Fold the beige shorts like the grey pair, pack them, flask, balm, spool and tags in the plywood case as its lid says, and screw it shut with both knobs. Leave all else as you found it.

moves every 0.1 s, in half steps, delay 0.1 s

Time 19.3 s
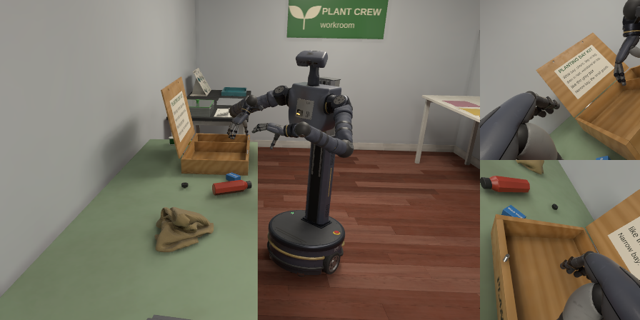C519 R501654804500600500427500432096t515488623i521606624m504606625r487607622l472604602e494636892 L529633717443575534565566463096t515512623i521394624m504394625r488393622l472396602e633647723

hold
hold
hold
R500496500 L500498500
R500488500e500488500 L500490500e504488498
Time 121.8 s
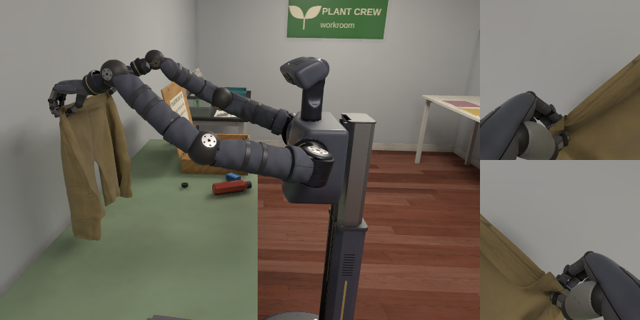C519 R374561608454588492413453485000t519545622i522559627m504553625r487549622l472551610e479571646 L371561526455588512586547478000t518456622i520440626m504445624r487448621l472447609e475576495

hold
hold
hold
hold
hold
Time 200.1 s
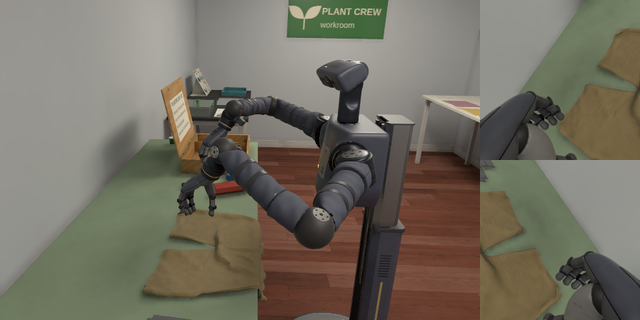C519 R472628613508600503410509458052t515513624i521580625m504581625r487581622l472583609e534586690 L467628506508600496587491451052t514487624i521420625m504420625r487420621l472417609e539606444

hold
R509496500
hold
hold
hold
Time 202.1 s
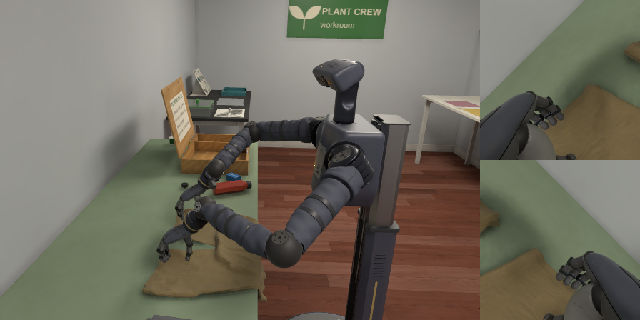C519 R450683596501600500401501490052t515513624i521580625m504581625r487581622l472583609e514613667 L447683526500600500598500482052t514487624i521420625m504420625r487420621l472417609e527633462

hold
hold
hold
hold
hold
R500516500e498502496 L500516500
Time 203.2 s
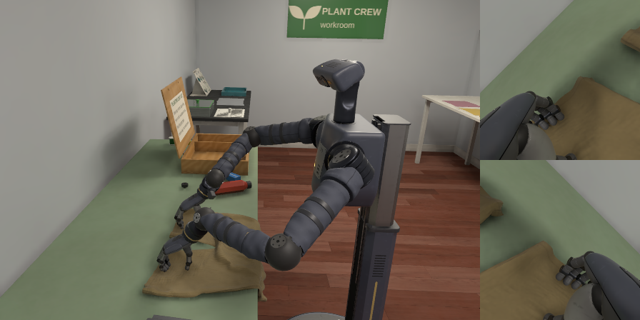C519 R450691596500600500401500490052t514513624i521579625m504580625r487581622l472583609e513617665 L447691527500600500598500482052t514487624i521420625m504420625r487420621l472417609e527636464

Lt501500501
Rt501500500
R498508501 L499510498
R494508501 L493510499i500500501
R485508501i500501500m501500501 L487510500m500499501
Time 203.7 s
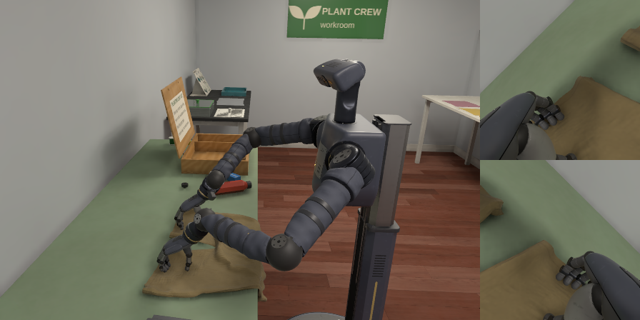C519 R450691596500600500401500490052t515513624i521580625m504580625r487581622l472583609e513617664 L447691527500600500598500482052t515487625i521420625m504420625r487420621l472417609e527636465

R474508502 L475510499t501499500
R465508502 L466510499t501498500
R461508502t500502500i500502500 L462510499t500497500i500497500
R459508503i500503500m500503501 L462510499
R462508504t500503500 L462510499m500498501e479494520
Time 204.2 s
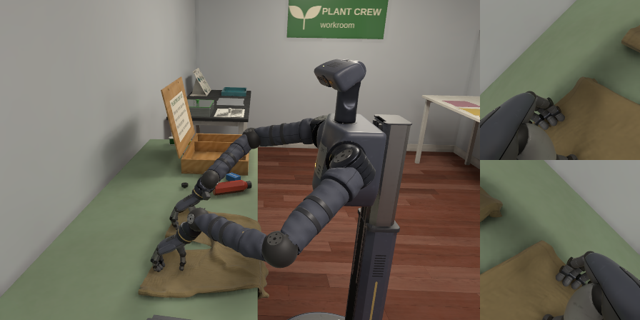C519 R443691596500600500401500490052t515512624i521579625m505578625r487581622l472583609e511618660 L440691527500600500598500482052t515488625i521421626m504421625r487420621l472417609e523636469

R462508504 L462510501t500496499
R461508502m499504501e492496479 L462510499i499497500m500497501
R461508502e490496476 L462510499
R461508502t500503501m499504501e493500477 L462510499
R461508502m500504501e491504473 L462510501i500497500
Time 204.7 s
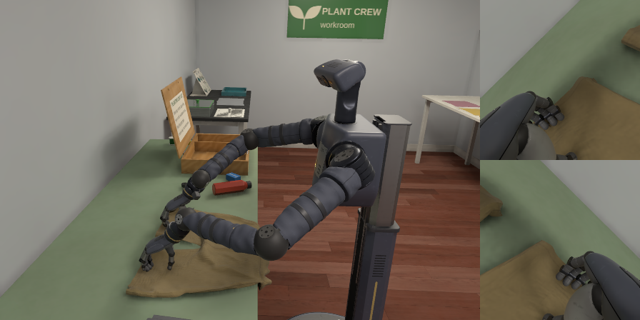C519 R433691596500600500401500490052t515513624i521581625m504579625r487581622l472583609e509617655 L431691528500600500598500482050t516485624i520420625m504421625r487420621l472417609e518634475

R462508504t500503500i501502501m500504501e491504473 L462510499t499499500m499497500
R462510504e493504472 L462510499m499497500
R461510502 L462510499t499500500m500496500
R462510501i500501500 L464510500m500497501
R462510501t499501500i499500500 L464510500
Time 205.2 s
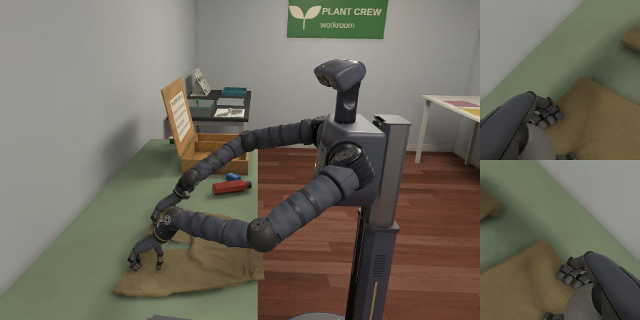C519 R424691597500600500401500490052t515515625i522582626m504581625r487581622l472583609e507618647 L421691528500600500598500482051t515485624i521419625m504419625r487420621l472417609e513633483

R463510503 L462510501t500501501i501499500m500498501
R463510503 L462510499
R463510503t500500499m500503500 L464510500
R470510502i500500499 L470510499
R476510501 L478510500t501500500
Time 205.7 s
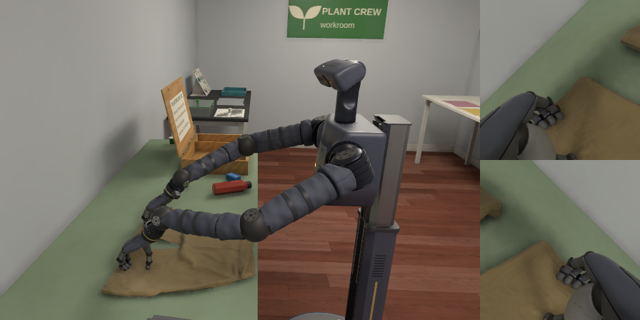C519 R415691597500600500401500490052t515514624i521581626m504581625r487581622l472583609e505620637 L412691528500600500598500482052t514487625i521419625m504419625r487420621l472417609e508630493

Ri501500500 L487510500
Rm500502501
hold
Rt500500501 Li499499500
R498504501 L499506498t500500499
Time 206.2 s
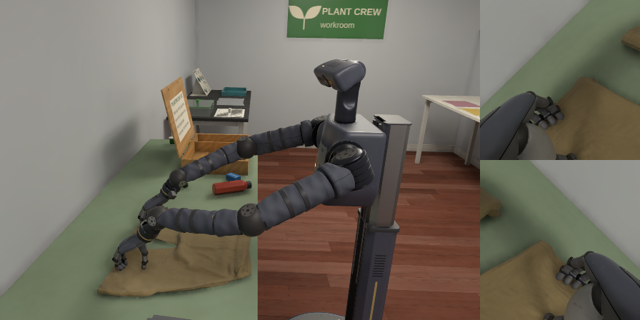C519 R413691597500600500401500490052t515513624i521580625m504581625r487581622l472583609e505620635 L410691528500600500598500482052t515487625i521419625m504420625r487420621l472417609e507630495

R501484502i500501500m500502501 L500486496
R504458504500498500500 L502460495500502500500
R515434504500494500500m500499500 L507436492500504500500m501500500
R530426501500494500500e499452556 L516428487500508500500i500501500m500502499
R544426494499494498500i500499500m500498499 L524434481500510500500
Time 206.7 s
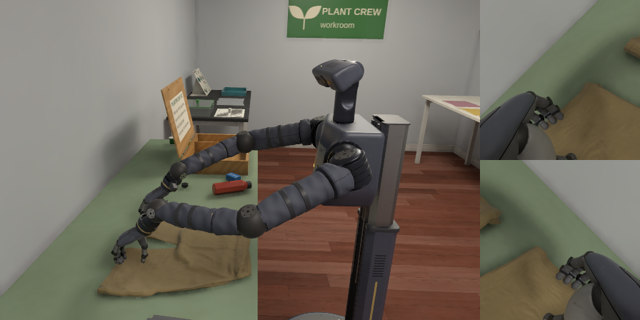C519 R416680598500600500401500487053t515514625i521581625m504582626r487581622l472583609e505613645 L412680527500600500598500479053t515487624i521419625m504418626r487420621l472417609e508627487

R556434487500494496500 L527442478500512500500t500500501e515478445
R568440484502496495500 L529450474502512499500m500501500
R574442483502496495500 L535456471502512499500
R578442481500496496500 L537458472500514500500
R580444480500496496500e514464538 L537456472500514500500
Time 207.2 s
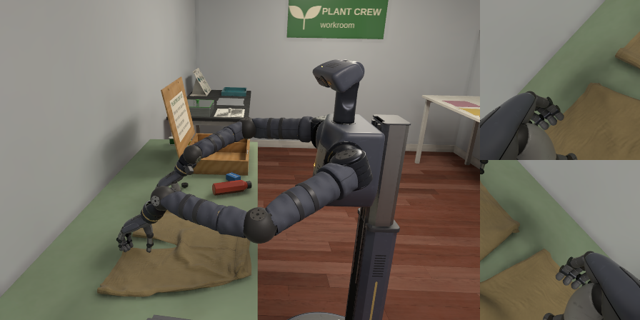C519 R434663593503600501402503483052t515514625i521580625m504581625r487581622l472583609e508602659 L420667519500600500595500468052t515487625i521419625m504420625r487420621l472417609e513622473

R580444480500496496500e511460530 L535456471502512499500
R577444479500494496500e510462524 L535458471501512497500e512494474
R579448478502494495500 L535460471499514498500e523484461
R580448476502496495500t500499500i500501500m500501500l500501500 L537458470500514500500m500499500r500499500e524478459
R582456472501498493500 L538458469499512498500e526482462
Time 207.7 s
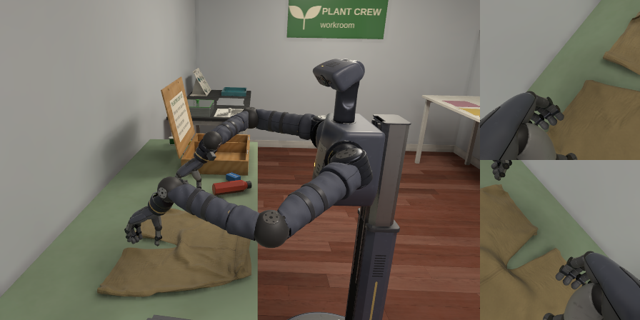C519 R455649588506600502402506479052t515513625i521580625m504581625r487581622l472583609e511593665 L430655512500600500590500457052t515487625i521419625m504420625r487420621l472417609e520618462

R583460469501498493500t500498500i500502500m500502500r500502500l500502500 L539454471499514498500t500501500i500499500r500498500l500499500e524482468
R583468465501498493500 L539454471498514496500m500499500e526476467
R584472462501498493500t500497500i500503500m500502500r500503500l500502500 L541458470498514496500t500502500i500498500m500498500r500498500l500498500e523478470
R582476463501500493500 L539460471497514495500
R576480464501500493500t500497500i500502500m500502500r500502500l501502500 L537462472499514494500t500502500
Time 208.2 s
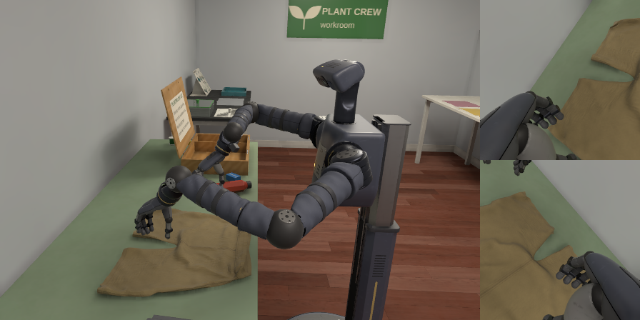C519 R477640578511599502403511478058t515511625i521583625m504583625r487584622l472586609e511587663 L440643503502600498584497445055t515488625i521418625m504418625r487417621l472415609e526613453

R565484469e492480475 L533464477500512496500
R554486475501500497500 L527472482499510498500
R531492486501500497500 L515484490
R511498495 L505494497
hold
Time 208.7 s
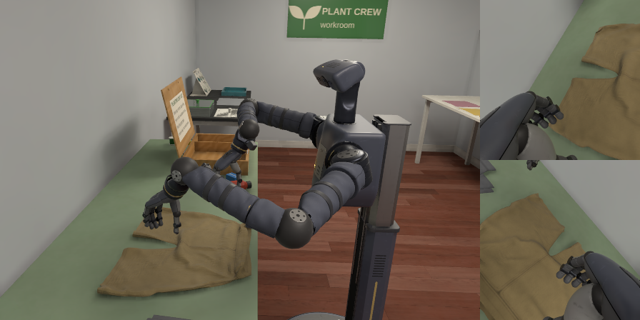C519 R489637573514599503403514478060t515509625i521584625m504584625r487585622l473587609e509584658 L446637499504600497580495440057t515489625i521418625m504417625r487417621l472415609e530610450

hold
R505512479500498500500
R511524456499496503500
R516532438498494505500
R518538428498494505500
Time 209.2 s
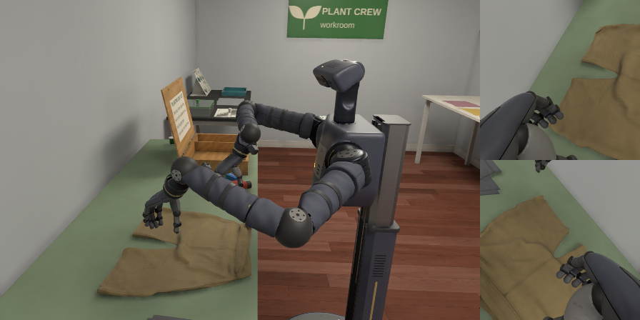C519 R491642565512599503404512476060t515509625i521584625m504584625r487585622l473587609e506586651 L446637499504600497580495440057t515489625i521418625m504417625r487417621l472415609e530610450

R519544423498494505500e479518423
R520546420498492505500e483520421
R521550422497494508500e486526424
R520554425497496508500e492530421
R517558427497498508500
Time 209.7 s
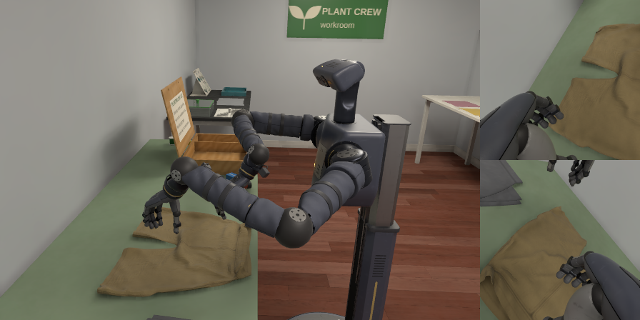C519 R495655544506600502405506470060t515509625i521584625m504584625r487585622l473587609e501593630 L446638499504600497580495440057t515489625i521418625m504417625r487417621l472415609e530610450

R516562429496498509500e502560428 Le500500500
R514562435496498509500e507584438
R513560442496500509500e514596448
R511552450497502508500e520590454
R511542459498500505500e522580464
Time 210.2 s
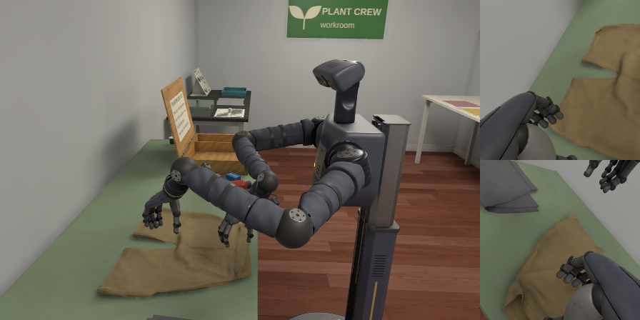C519 R499671527499600500405499470060t515509625i521584625m504584625r487585622l473587609e504613613 L446637499504600497580495440057t515489625i521418625m504417625r487417621l472415609e530610450

R506524477497500504500e515550481
Re505518497
hold
hold
R504512496e508522494
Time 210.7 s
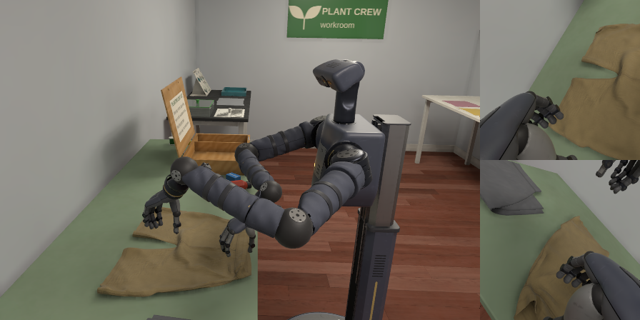C519 R499674524497600499405497470060t515509625i521584625m504584625r487585622l473587609e506620611 L446637500504600497580495440057t515489625i521418625m504417625r487417621l472415609e530610450

R510524488501500502500e517546489
R518538482501502502500e528566484
R519548479499502503500e536574482
R518556482499502503500e542578486
R513556487499504503500e545574491
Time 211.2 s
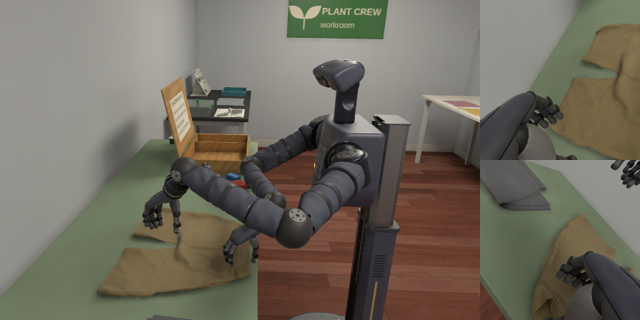C519 R503684519496600499405495471060t515509625i521584625m504584625r487585622l473587609e513636607 L446637499504600497580495440057t515489625i521418625m504417625r487417621l472415609e530611450

R508548494497504504500e541562497
R504536498e532546502
R501520502e519526502
hold
Rt501500500
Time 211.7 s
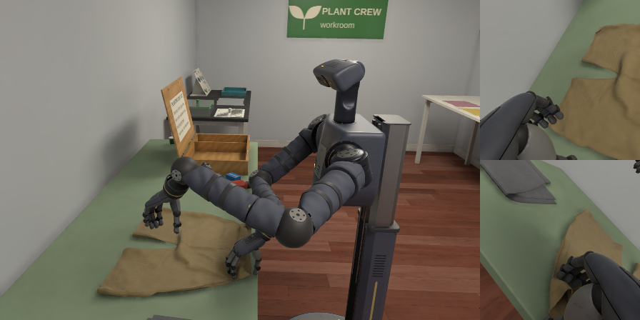C519 R504691518494600498404494472060t514509625i521584625m504584625r487585622l473587609e520646607 L446637500504600497580495440057t515489625i521418625m504417625r487417621l472415609e530610450

hold
Rt501504500i500496500m500496500r501496500l500497500
Rt501510500i500495500m500490500r501495500l500490500
Rm500495500r500495500
Rt501505500i500495500m500495500r500495500l500497499
Rt501504500i500495500m500497500r500495500l500498500
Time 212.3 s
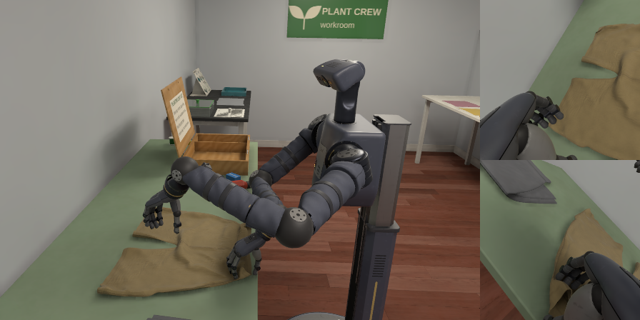C519 R504691518495600498404494472051t515513624i521579625m504578625r487579622l473578609e520646607 L446637500504600497580495440057t515489625i521418625m504417625r487417621l472415609e530610450

Rt500504500i500495500
Rt500505500r500497500
hold
Rt500506500
hold
Rt501504500i500498500r500494500l500494500
Rt501511499i500494499m500497500
Rt501519497i499490498m500495499
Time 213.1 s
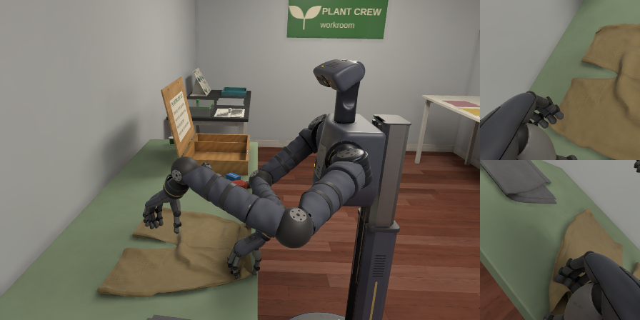C519 R504691518495600498404494472046t515513625i521575626m504574625r488572622l473574610e520646607 L446637499504600497580495440057t515489625i521418625m504417625r487417621l472415609e530610450

Rr500497500l500498500
R498506501t501511498i500494499m500496499r500496500l500497500
Rt500502500i500497500m500497500r500495500l500495500
Rt500497501
Rt500496502i500499501m500498501r500497500l500496500
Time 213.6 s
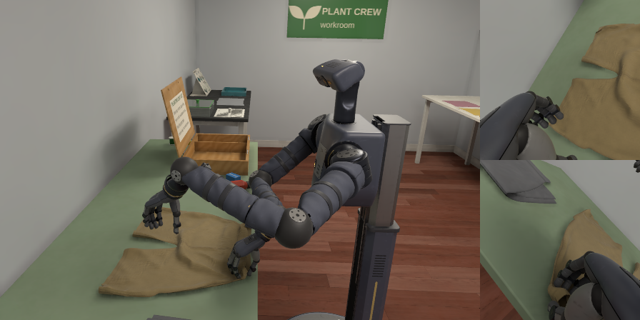C519 R504692518494600498404493473023t516530622i521566624m504569624r488565622l473568610e520646607 L446637499504600497580495440057t515489625i521418625m504417625r487417621l472415609e530610450

Rt500503500i500496500m500496500r500498500
Rt501513497i500491498m500494499r500498500l500498500
Rt502520494i500487497m500491498r500497500l500497500
Rt502518494i500488497m500492498r500497500
Rt501512496i500490498m500493499r500496500l500496500
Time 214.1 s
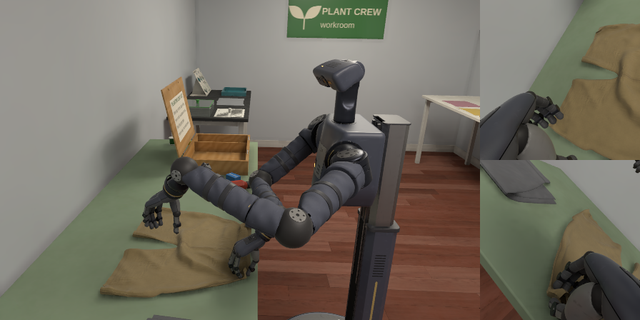C519 R504692518493600498404493472004t517541620i521559623m504562624r488562622l473563610e520646607 L446637499504600497580495440057t515489625i521418625m504417625r487417621l472415609e530610450

Rt501509496i499491497m500494499r500496500l500496500
Rt501510496i499491497r500496500l500496500
Rt501511496i499490497m500495499r500496500l500497500
Rt501511496m500495499l500497500
Rt501512496i500489497r500497500
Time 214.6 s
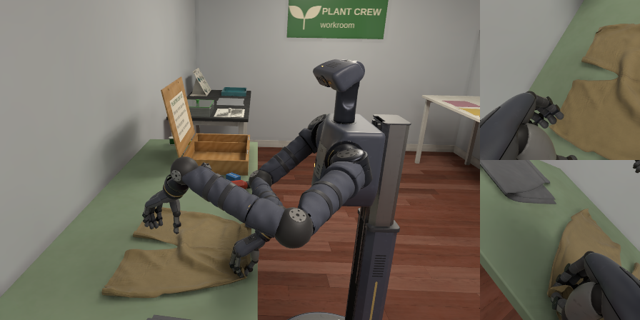C519 R504692518493600498404493472000t517542620i520557624m504558624r488556622l472558610e520646607 L446637499504600497580495440057t515489625i521418625m504417625r487417621l472415609e530610450

Rt501513495i500488496m501494499r500497500l500497500
Ri500487496
Rt501514494m501494498r500497499l500498500
Ri499487495m500494498l500498500
Rt501515494i499487495m500494498
Ri499486495r500498500
Rt501516494m500494498
R503500501t501516493r500498500l500499500
R498484501t501517493i499485495m500494498r500498500l500498500e506508499
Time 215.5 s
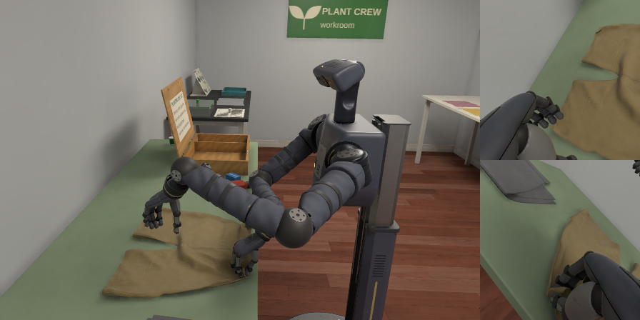C519 R504691518493600498404493472000t517542622i521556625m504554624r487551622l472553610e520646607 L446637499504600497580495440057t515489625i521418625m504417625r487417621l472415609e530610450

R496472500i499485494m501494498e510512497
R498478501i499484494r500498500
Rt501518492m501494498l500499499
hold
Rt501519492r500499500l500499500
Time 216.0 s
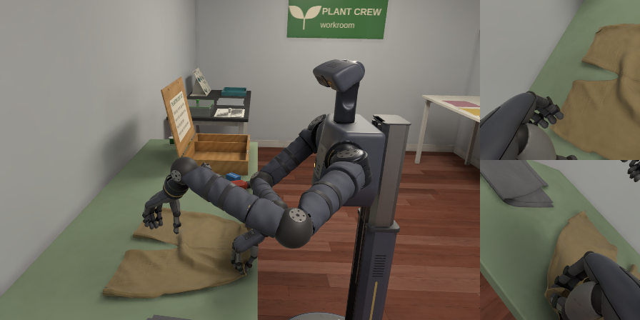C519 R503687518494600498404494472000t517541622i522556626m504552625r487549622l472551609e521648607 L446637499504600497580495440057t515489625i521418625m504417625r487417621l472415609e530610450

Ri498484494m500494497
R504500500 B502500500
R509500500r500499500l501499500 B504500500
R515500499t501520491i498483493m501494497 B507500500
R520500499r500499500l500499500 B510500500
R522500500 B512500500
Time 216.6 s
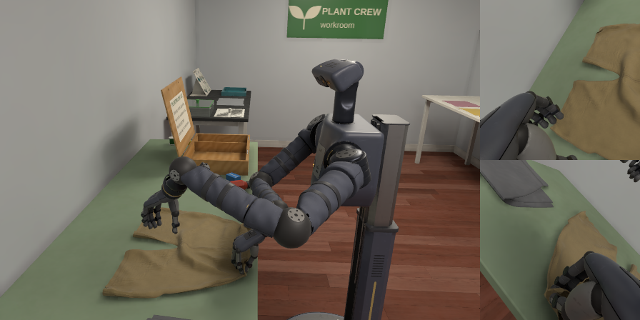C519 R504687518494600498404493472000t517541622i521556626m504552625r487548622l473550609e519649607 L444637499504600497580495440057t515489625i521418625m504417625r487417621l472415609e527610450

R525500501 B513500500
R530500501 B514500500
R531500500 B515500500
R530500498 B515500500
R529500499 B515500500
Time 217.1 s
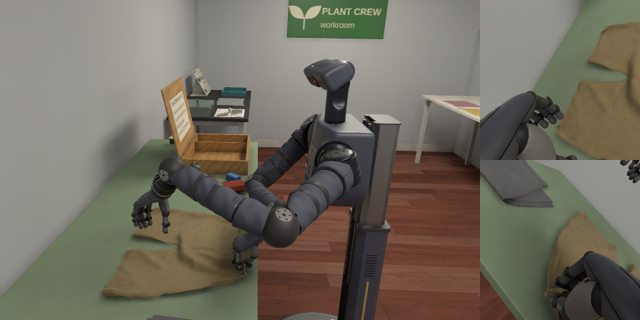C519 R503687518494600498404493472000t517542622i521556626m505552625r487548622l472549609e514651605 L437637500504600497580495440057t515489625i521418625m504417625r487417621l472415609e519610450

R527500500 B514500500
R524500499 B512500500
R520500499 B509500500
R516500501 B507500500
R512498501 B505500500
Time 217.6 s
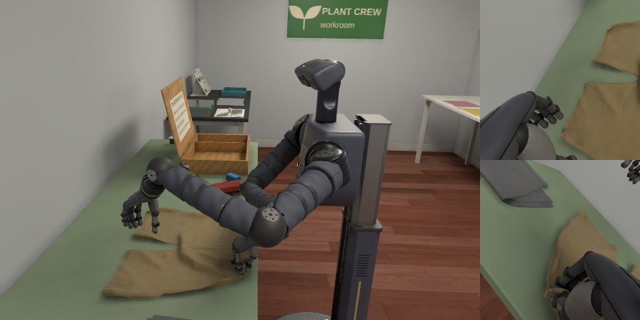C519 R503688518494600498404494472000t517541622i521556626m505552625r487548622l472549609e510652604 L430638500504600497580495440057t515489625i521418625m504417625r487417621l472415609e513610450

hold
hold
hold
L487518497499504503500
L471542492500510504500
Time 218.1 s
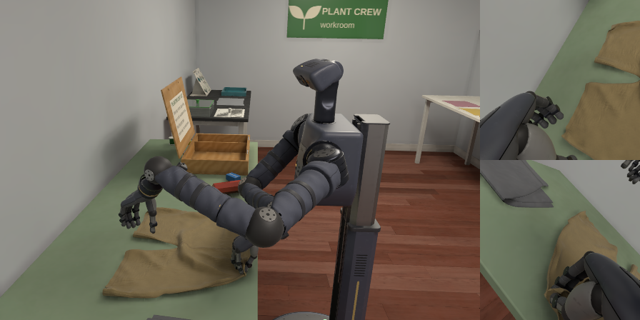C519 R503687518494600498404494472000t517542622i521556626m505552625r487548622l472549609e510652604 L429638500504600497579495439057t515489625i521418625m504417625r487417621l472415609e512611451

L461560489499516507500
L453566488498520510500
L450570485497520513500
L450574485499520512500
L453580488499520512500
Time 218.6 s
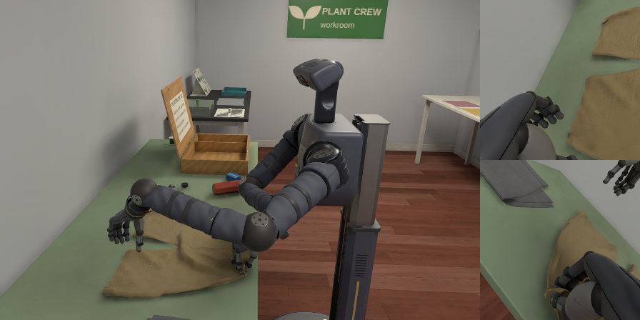C519 R503687518494600498404494472000t517542622i521556626m505552625r487548622l472549609e510652604 L417654497495600496569500428057t515489625i521418625m504417625r487417621l472415609e508619457

L457582490499522512500
L465582493499522512500
L471576497499520512500
L479568497498516510500
L484556499499512507500
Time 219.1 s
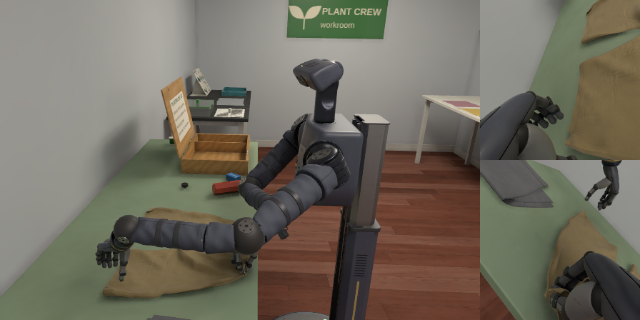C519 R503687518494600498404494472000t517541622i521556626m505552625r487548622l472549609e510652604 L407676495485599498554506416057t515489625i521418625m504417625r487417621l472415609e502627468

L494534501
L498512501498502501500
hold
hold
hold
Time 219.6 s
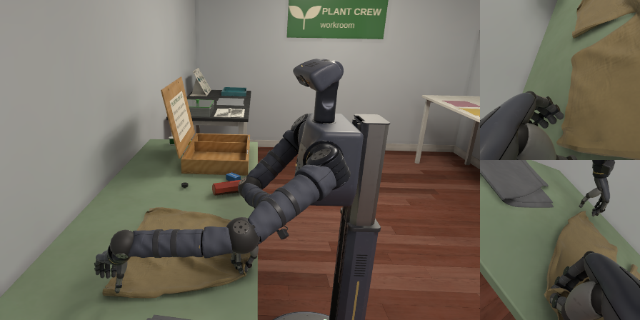C519 R503687518494600498404494472000t517542622i521556626m505552625r487548622l472549609e510652604 L405682495483599498550507414057t515489625i521418625m504417625r487417621l472415609e500628471

hold
L499498498
hold
L498498501
hold
hold
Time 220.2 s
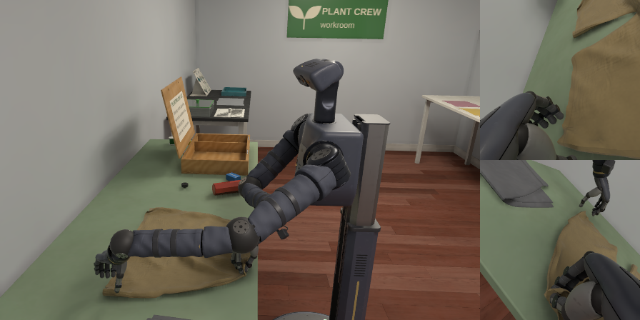C519 R503687518494600498404494472000t517541622i521556626m505552625r487548622l472549609e510652604 L405682495483599498550507414057t515489625i521418625m504417625r487417621l472415609e500628472

hold
L502512499
L503524501
L501532502
L498532501
